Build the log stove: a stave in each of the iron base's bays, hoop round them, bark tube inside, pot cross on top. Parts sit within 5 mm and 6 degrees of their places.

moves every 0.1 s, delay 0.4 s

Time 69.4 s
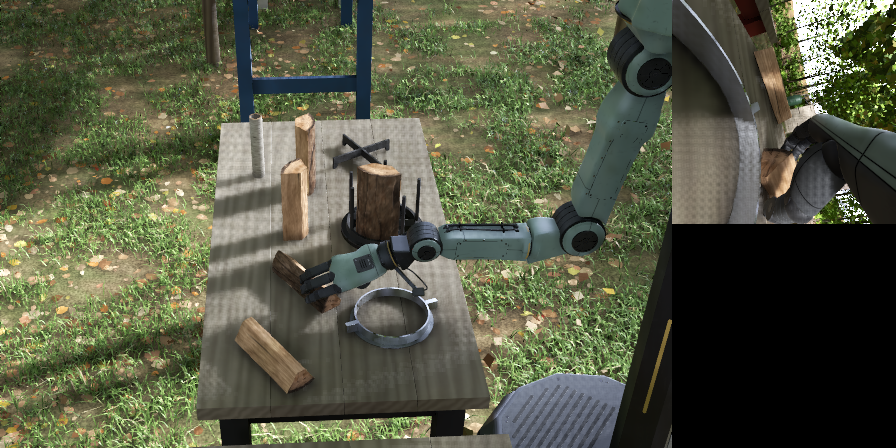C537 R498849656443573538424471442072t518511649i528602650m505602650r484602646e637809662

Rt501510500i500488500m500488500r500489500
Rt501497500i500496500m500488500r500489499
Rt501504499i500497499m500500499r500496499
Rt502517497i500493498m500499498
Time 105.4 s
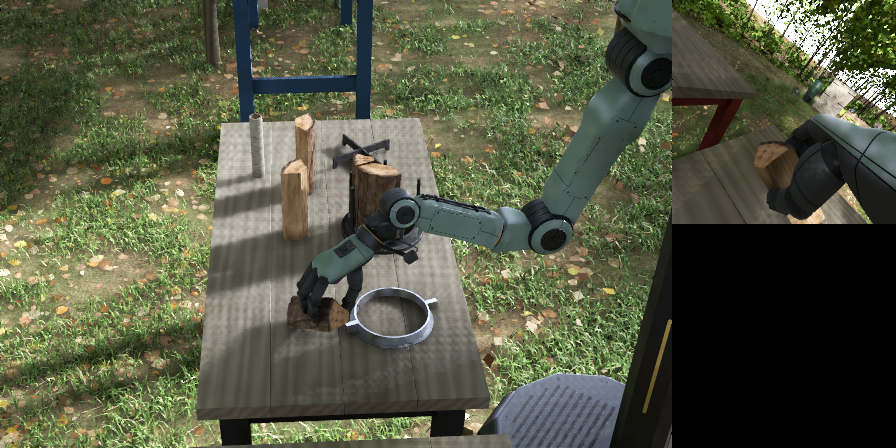C537 R499825617486597480410479461047t519523648i528591650m505589650r484584645e612801658

R492494512478500485500
R493498511479500486500
R494501510480501487500
R495503508485501490500
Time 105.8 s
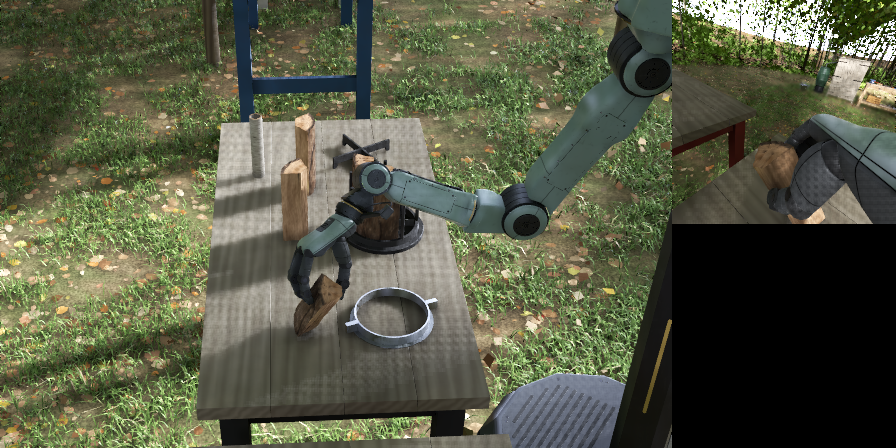C537 R496818621507585448406488467047t519523648i528591650m505589650r484584645e601795665

R497504506490500493500
R499502503494500496500t504529493i499481496m501490497
R500500501
hold
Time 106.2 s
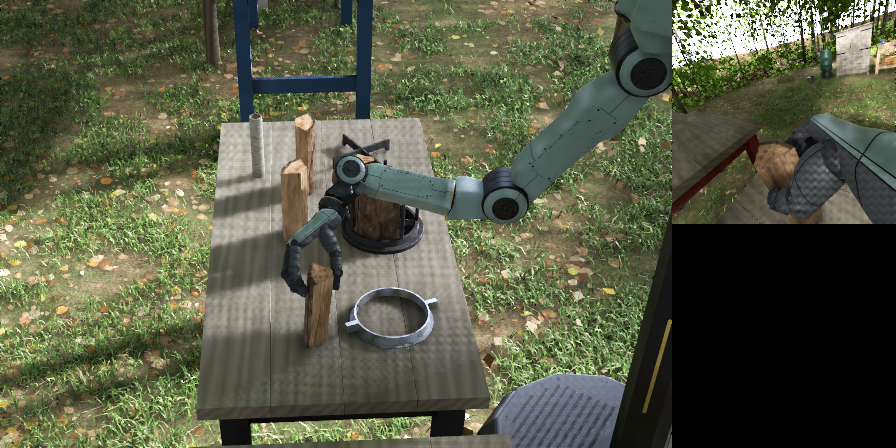C537 R494817625523561424405498470047t518523648i528591650m505589650r484584645e594790671

hold
R500488500
R500476501501501500500
R501472505501507501500
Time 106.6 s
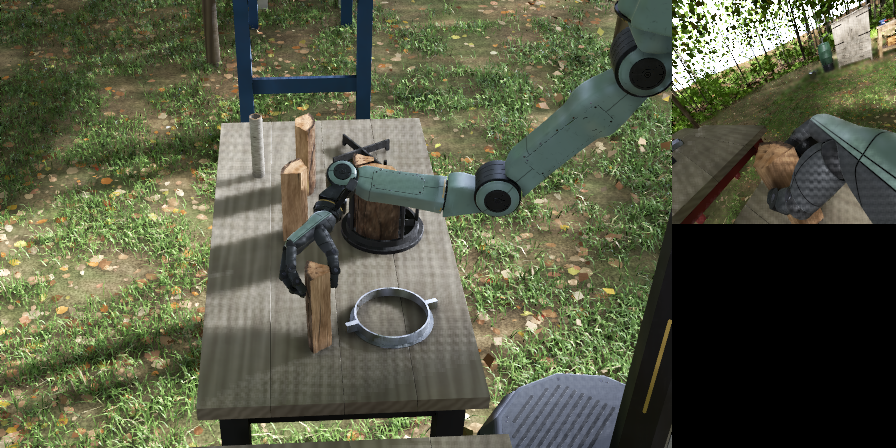C537 R494817625526554420405500470047t519523648i527591650m505589650r484584645e592789672

R503473509500514501500
R505480514500521500500
R505490517500525500500
R505497517499527500500
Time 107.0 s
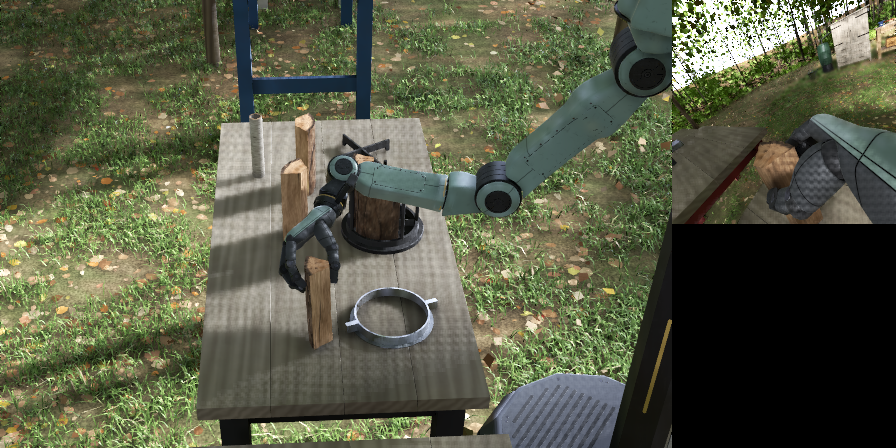C537 R493811626524555420404500472047t519523648i527591650m505589650r484584645e595791671

R505498517499528500500
R505499517500528500500
R504500516500527501500
R504500514500525501500
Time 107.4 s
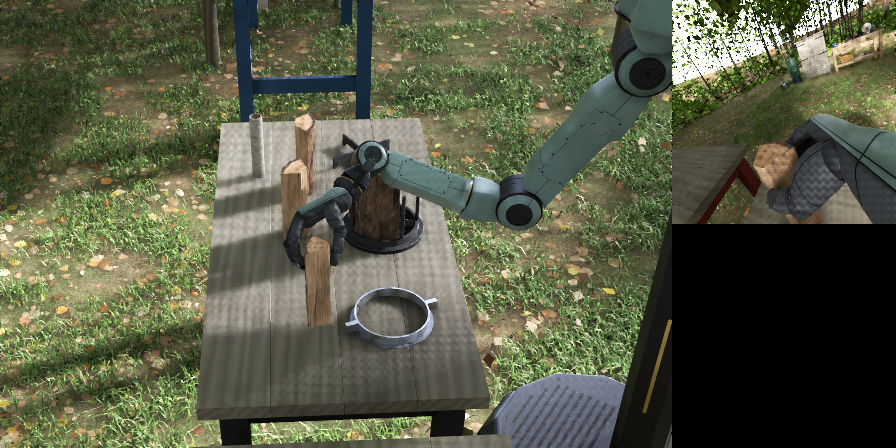C537 R494804632495556417400500506047t519523648i527591650m505589650r484584645e612801669

R503501513500523500500
R503501512500523500500
R503501512501522500500
R502501511501521500500
